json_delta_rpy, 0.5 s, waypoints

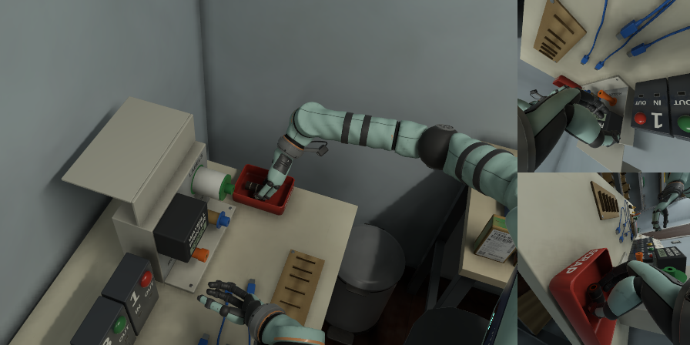R 615 -242 22, 45 12 -88, -26 97 0, 32, tips 12 17 104, 18 61 105, 3 62 105. L 512 110 164, 98 21 0, -16 73 67, 34, tips 13 -16 104, 18 -63 106, 4 -63 105. Base. Camera 245 416 968, 33 -56 -76, -84 -54 3

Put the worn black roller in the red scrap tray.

{"right": {"position": {"x": -4.7, "y": -0.8, "z": 41.0}, "grip": 0.40, "thumb": {"thumb_x": 0.1, "thumb_y": -0.3, "thumb_z": 0.0}, "index": {"index_x": 0.0, "index_y": 0.3, "index_z": 0.0}, "middle": {"middle_x": 0.0, "middle_y": 0.2, "middle_z": 0.0}}, "left": {"position": {"x": 0.1, "y": 0.0, "z": 0.0}, "rotation": {"roll": -0.1, "pitch": 0.1, "yaw": 0.0}, "thumb": {"thumb_x": 0.0, "thumb_y": 0.4, "thumb_z": 0.0}, "index": {"index_x": 0.0, "index_y": 0.2, "index_z": 0.0}, "middle": {"middle_x": 0.2, "middle_y": -0.4, "middle_z": 0.2}}}
